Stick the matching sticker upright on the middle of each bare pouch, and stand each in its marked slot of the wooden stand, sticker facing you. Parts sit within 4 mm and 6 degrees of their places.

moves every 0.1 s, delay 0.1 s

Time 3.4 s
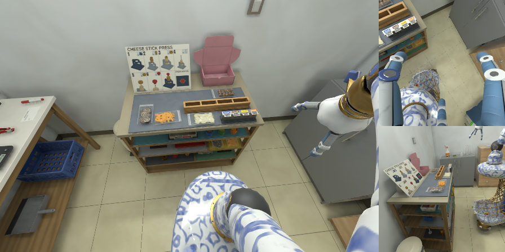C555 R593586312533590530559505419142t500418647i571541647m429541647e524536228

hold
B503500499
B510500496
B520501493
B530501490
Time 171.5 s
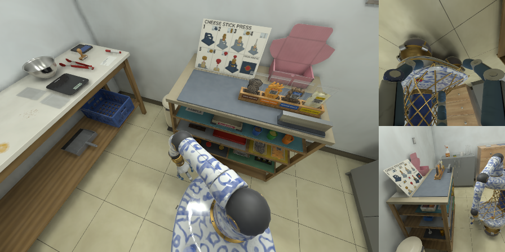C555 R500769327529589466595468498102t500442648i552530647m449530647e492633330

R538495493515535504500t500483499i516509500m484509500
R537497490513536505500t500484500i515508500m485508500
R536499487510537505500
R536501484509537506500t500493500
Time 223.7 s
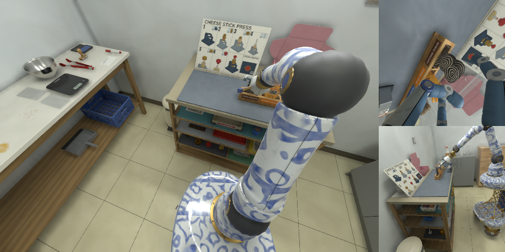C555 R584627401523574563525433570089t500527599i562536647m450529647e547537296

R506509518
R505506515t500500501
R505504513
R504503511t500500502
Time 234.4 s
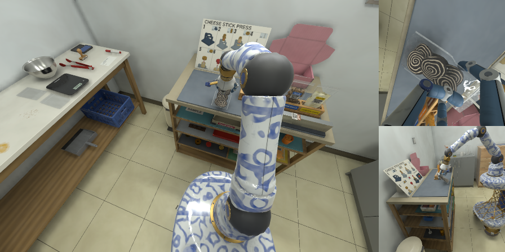C555 R547642409512595529537468587061t500528603i538521647m462522647e538550317

R504517510493500502500
R503517508493500503500
R503516506494500503500
R503515504495500502500
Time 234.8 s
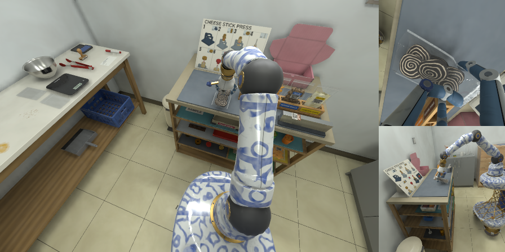C555 R548649412508598519538479590061t500528603i538521647m462522647e541558325

R501509502497500501500
R500503501
hold
hold
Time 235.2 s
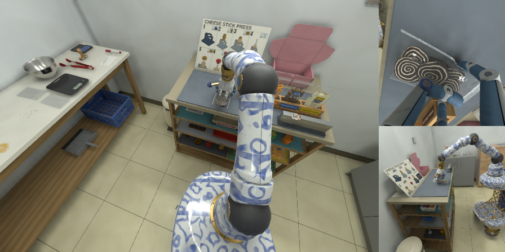C555 R549653413507599515538483591061t500528603i538521647m462522647e541561327

hold
hold
hold
Ri512508500m488507500
Ri516510500m484509500
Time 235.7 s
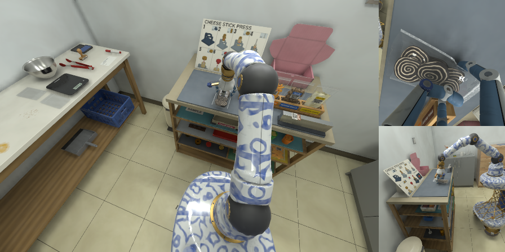C555 R549653413507599516538483591064t500528603i540523647m461523647e541561327

Ri515509499m484509499
Ri510506499m489506499
hold
hold
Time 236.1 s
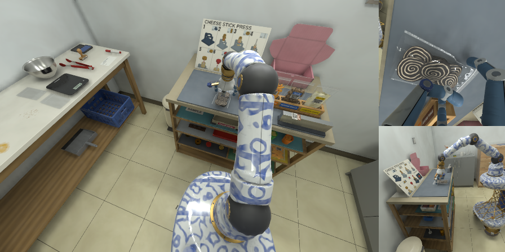C555 R549653413507599516538483591088t500528603i555532647m444532647e541561327

hold
Rt500500497
hold
hold
R500492500
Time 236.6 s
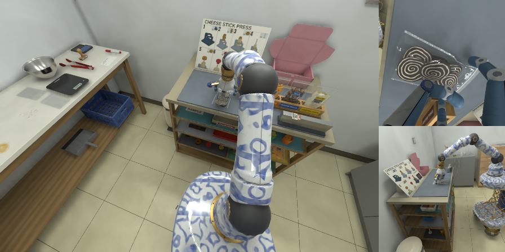C555 R549653413507599516538483591090t500528600i556532646m443533647e541561327

R500484500
R500476499
R500472500t500500501
R500471500
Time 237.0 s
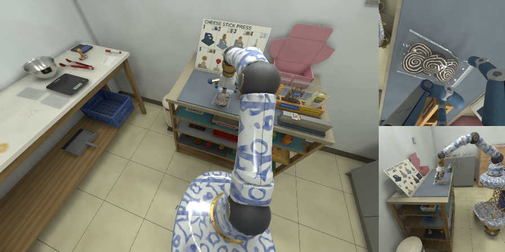C555 R549644413507598516538483591090t500528600i556532646m443533647e541558325

R500472500t500499498
R500478500
R500484500t500499497
R500492500
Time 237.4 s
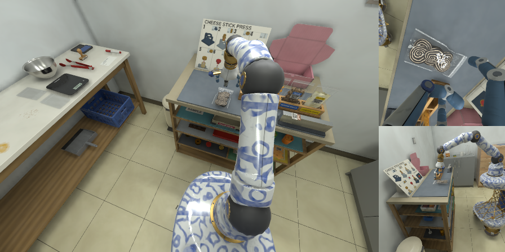C555 R549635413507599516538483591089t500527598i556532646m443533647e541556323

hold
hold
Rt500491513i484491496m516491496
Rt500466534i479488496m521488496
Rt500434547i487492501m514492501
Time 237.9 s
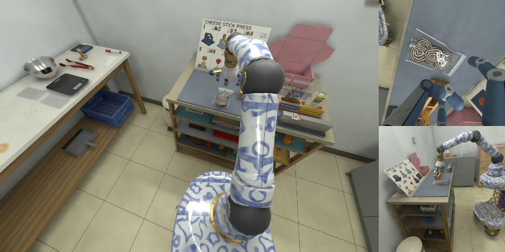C555 R549634413507599516538483591084t500526600i553531646m446531646e541556323

Rt500434535i501500502m500500502
Rt500450516i510506503m490506503
Rt500471503i514508501m486508501
Rt500475500i516509500m484509500
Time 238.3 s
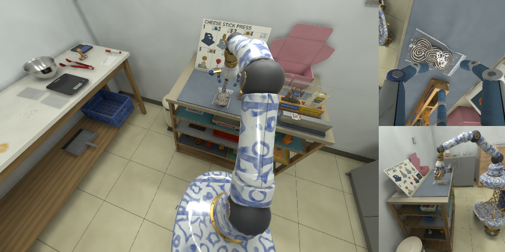C555 R549634413507599516538483591087t500452646i546526647m454527647e541556323

Rt500477500i516509500m485509500
Rt500479500i516509500m485508500
Rt500488500i505503500m491505500
R503496494500499500500t500510500i491495499m509495499
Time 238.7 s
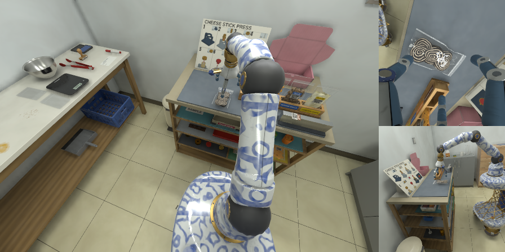C555 R549634413507599516538483591135t500425647i566538647m435537647e541556323

R508490486501498500500t500521500i491495500m509495500
R520488475503494499500t500517499i491495499m509495499
R534490468507490498500i492495500m507496500
R545493464511485495500t500501500i490494500m509495500
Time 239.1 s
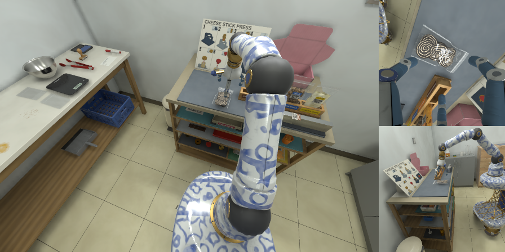C555 R555631406507598520532479592109t500442647i556532647m444532647e544547312

R551495462513482492500i489494500m510494500
R553497462510479489500t500503500i490494500m510494500
R555498462505478486500t500506500i490494499m510494500
R555499465499478485500t500508500i490494495m510494497
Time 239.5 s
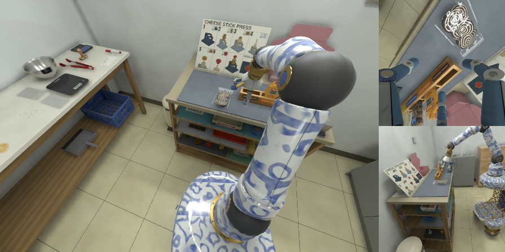C555 R576628392511592538503462592090t500443647i543525647m455526647e550536294

R555500466495478484500t500508500i489494491m510494493
R556501467490477487500t500508500i489494488m510494489
R557501468486477490500t500510495i496498494m505497494
R558502470483478495500t500512491i497498495m504498494
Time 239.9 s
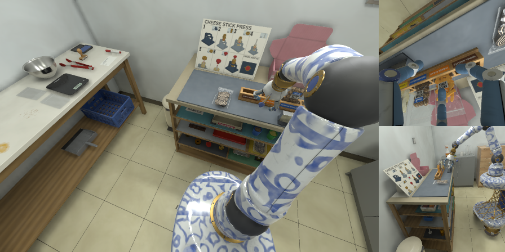C555 R599628377517592535466472590063t500453647i530517636m468518639e557536289

R559504471482479500500t500512488m503498495
R555507475484483504500t500510494i495497497m505497497
R548509481488486505500t500498502i500500499m500500499
R536511489493491504500t500499500m500500499
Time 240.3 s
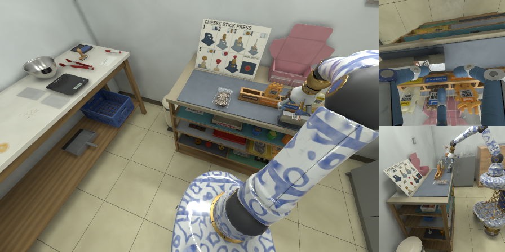C555 R622631365508598518442490581048t500467636i527515633m473516634e572543293

R524512497497495501500t500502497i499500499m501499499
R512510501499497500500t500509496i491495495m510495495
Rt500500499i500501500m500501500
Rt500499499m498502501
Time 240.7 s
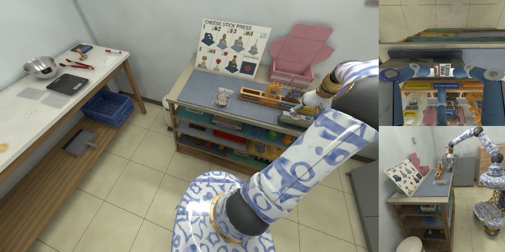C555 R631635364504599514436492576040t500470635i523513631m476514631e578548295

Rt500497498i505503503
Rm497501501
R500504501
R500509503500501499500i501500500e504503501
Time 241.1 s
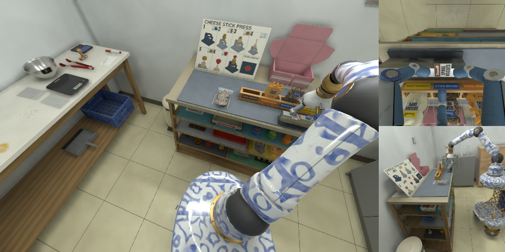C555 R631635364505599514436492576048t500467633i527516633m473516633e578548295

R500512504
R500510503
R499509502
R499508501
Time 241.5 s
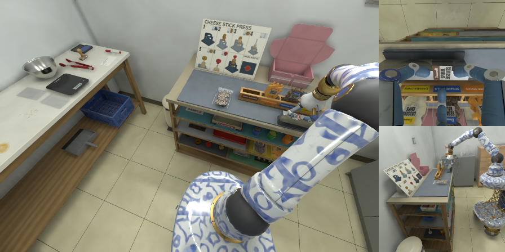C555 R631639365506599514437493577049t500467633i528516633m472516633e579549296

R500507500
R500505500
hold
hold
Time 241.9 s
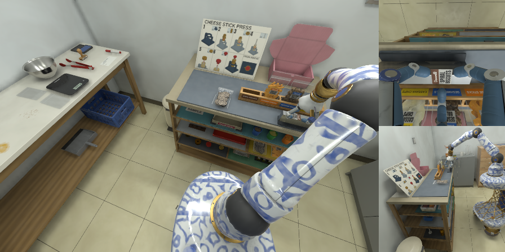C555 R631642365506599514437493577049t500467633i528516633m472516633e580550297

hold
Rt500504499i497498499m503498499
Rt500505499i496498499m504498499
Rt500504500
Ri497498500m503498500
Rt500501500m502499500
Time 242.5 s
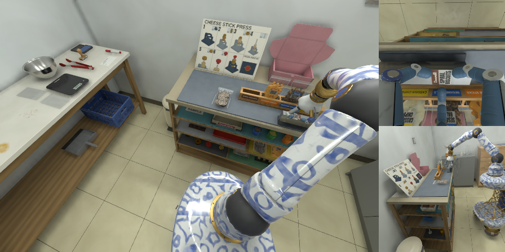C555 R631642365506599514437493577041t500471633i525514632m475514633e580550297

Rt500503499
Rt500505499i498499499m502499499
hold
hold
Ri498498499
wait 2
R499497501
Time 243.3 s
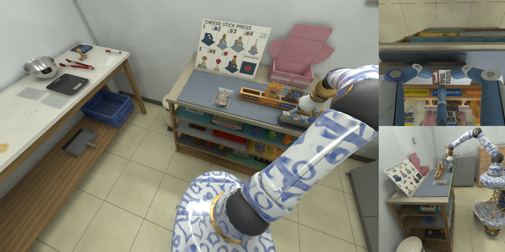C555 R631642365506599514437493577038t500473633i523514632m478513632e580550297

R499494501
R500493500
R501494500t500501499
R500496500
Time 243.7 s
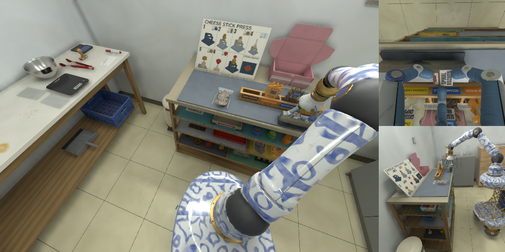C555 R631640365506599514437493577036t500474633i523514632m478513632e579549296

Ri499499499
hold
Ri500499500m499500501
R500498500t500500499
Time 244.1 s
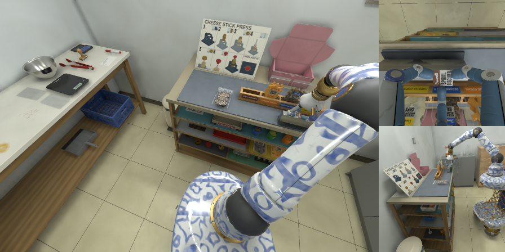C555 R631639365506599514437493577036t500474632i523514632m478513632e579549296

R496492503500499500500
R490485506500497499500t500499500
R479483512501492496500t500500501m500501500
R468484517503488494500
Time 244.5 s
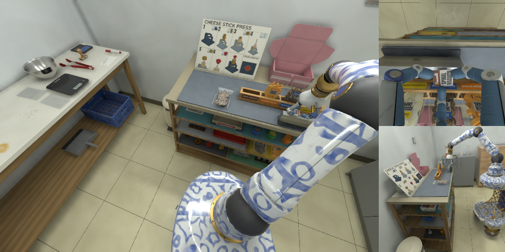C555 R627634368507599515433494574037t500473632i524514632m477513633e576547296

R459488522506484491500t500501500
R454491524508480488500
R453494525509477487500
R452496526509475488500
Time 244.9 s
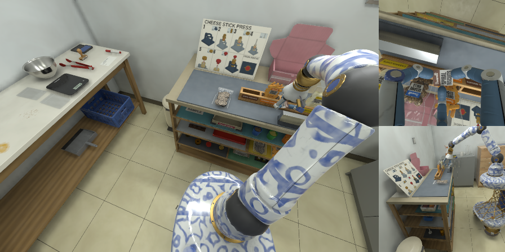C555 R609630378517594528415500552037t500474633i524514632m477513633e565540292

R453498526506474490500
R453498526502473491500
R454499526499473493500
R453501527498472493500
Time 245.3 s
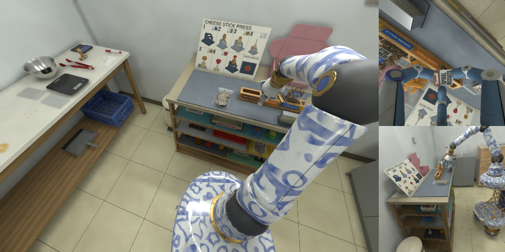C555 R589629389517591539402511517038t500474633i524514633m477514633e559538293

R454502527495472494500
R455503527492473496500
R456505528487475499500
R457507528483477500500
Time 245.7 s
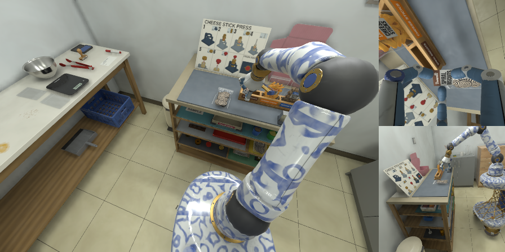C555 R570631400508594533404516477038t500474633i524514633m477514633e560544303

R457511528480478501500
R458514527479479502500
R465520522483483502500
R473524516488488502500
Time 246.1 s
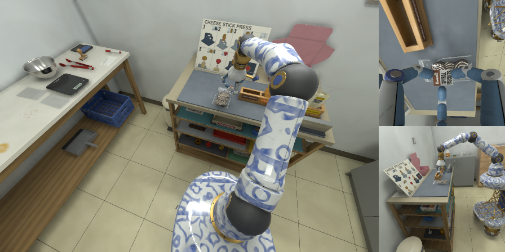C555 R553637410499600507415503447038t500474633i524514632m477514633e558562325

R484522509494492501500
R493517505498496501500
R498509501500498500500
hold
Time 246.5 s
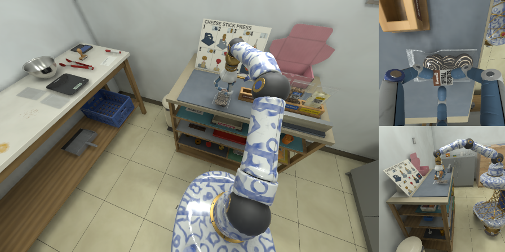C555 R549644412498600500420498441038t500474633i524514632m477514633e555571331

R500500500
hold
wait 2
R501505501499501502500
R501510501498502504500
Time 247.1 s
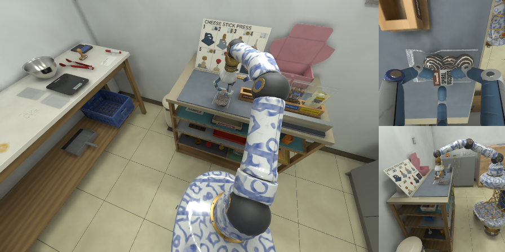C555 R549644412498600501420499440038t500474633i524514632m477514633e556571332

R501512501498502504500
R501509500
R501505500499501501500
hold
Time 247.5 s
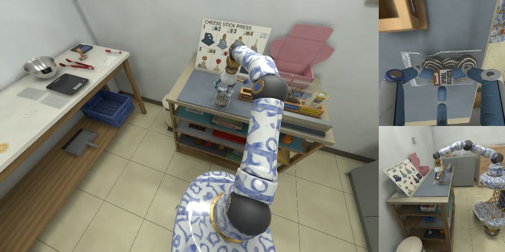C555 R549649413493600499419494442038t500474633i524514632m477514633e557574333

R500500500500500500500
hold
hold
R500501500
